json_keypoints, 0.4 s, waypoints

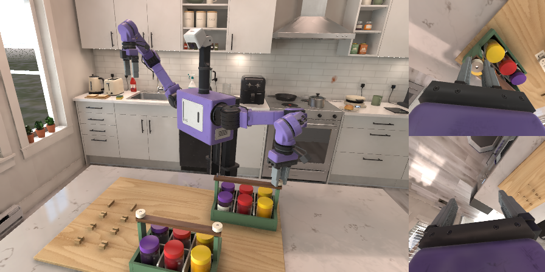R 386 -174 1402, 0 0 -100, 0 100 0, 94. L 175 626 1094, 0 0 -100, 96 -28 0, 27. Base. Camera 867 1063 1564, -57 -74 -36, -79 61 2
{"right": {"points": [386.1, -174.2, 1522.2, 386.5, -231.2, 1402.2, 386.1, -117.2, 1402.2]}, "left": {"points": [175.0, 625.9, 1214.4, 197.4, 619.2, 1094.4, 152.7, 632.1, 1094.3]}, "base": [0.0, 0.0, 0.000]}

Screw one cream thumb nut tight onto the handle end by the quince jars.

{"right": {"points": [385.8, -174.3, 1522.3, 386.2, -231.2, 1402.3, 385.9, -117.2, 1402.3]}, "left": {"points": [174.2, 625.4, 1214.4, 180.3, 607.7, 1094.5, 167.9, 642.8, 1094.4]}, "base": [0.0, 0.0, 0.001]}
